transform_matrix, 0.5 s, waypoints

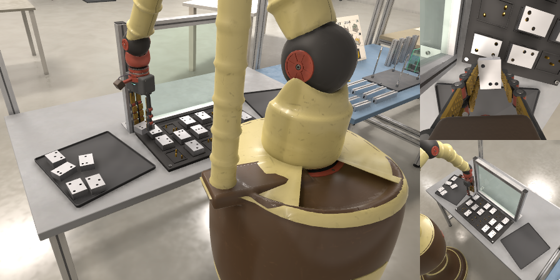R 573 260 87, 0 -1 -100, -83 -55 0, 41. Base. Camera -433 364 648, 80 -28 -54, -31 -95 4
matrix: 0.552 -0.834 -0.001 0.573 -0.834 -0.552 -0.006 0.260 0.004 0.004 -1.000 0.087; gripper: 0.041
base: 0.000 0.000 0.000

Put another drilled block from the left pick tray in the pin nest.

matrix: 0.990 -0.139 -0.002 0.594 -0.139 -0.990 -0.008 0.186 -0.001 0.009 -1.000 0.086; gripper: 0.031
